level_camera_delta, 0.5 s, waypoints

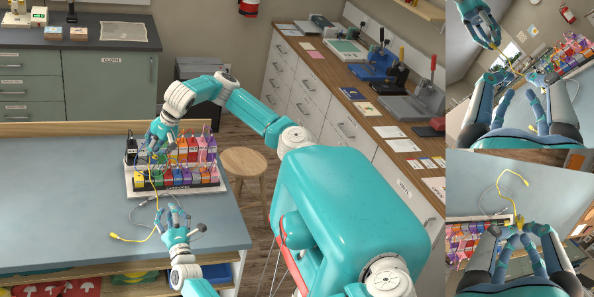R -112 793 1108, -31 95 7, -85 -31 42, 8, tips 0 -12 123, 14 0 123, 0 9 121, -8 0 121. L -45 920 990, -31 -25 92, 95 0 32, 30, tips 0 22 123, 22 0 123, 0 -22 123, -22 0 123. Base. Camera 1123, 7 56 82, 99 -12 0

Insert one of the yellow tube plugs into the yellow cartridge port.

R524589508520504474497t500503499i493500497m500499500r500500500 L483485553500500500499t500500500i500500500m500501500r500500501 B500500500
